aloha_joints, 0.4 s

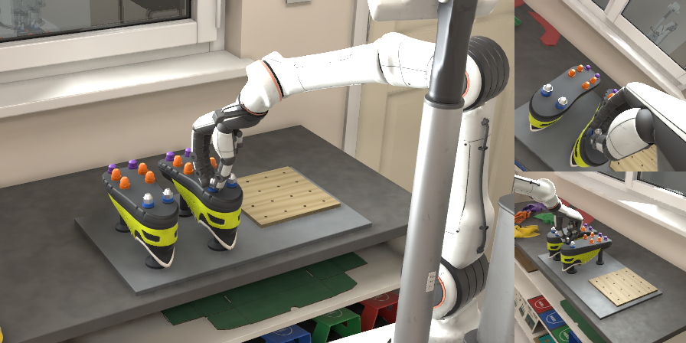R joints -21 -4 116 -16 36 2, 568 204 183, 0 2 -100, 97 24 0, 8, tips 21 54 176, 34 81 177, 9 85 178, -14 59 82, -31 59 74. Torso joints 395. Base. Camera -889 861 981, 80 -41 -44, -44 -89 4
[-0.362, -0.070, 2.023, -0.272, 0.629, 0.035, 0.06, 0.021, 0.054, 0.176, 0.034, 0.081, 0.177, 0.009, 0.085, 0.178, -0.014, 0.059, 0.082, -0.031, 0.059, 0.074, 0.395, 0.000, 0.000, 0.000]

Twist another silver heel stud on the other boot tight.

[-0.487, -0.034, 1.980, -0.765, 0.847, 0.732, 0.00, 0.025, 0.079, 0.166, 0.031, 0.071, 0.173, 0.008, 0.071, 0.172, -0.014, 0.060, 0.080, -0.031, 0.059, 0.072, 0.395, 0.000, 0.000, 0.000]
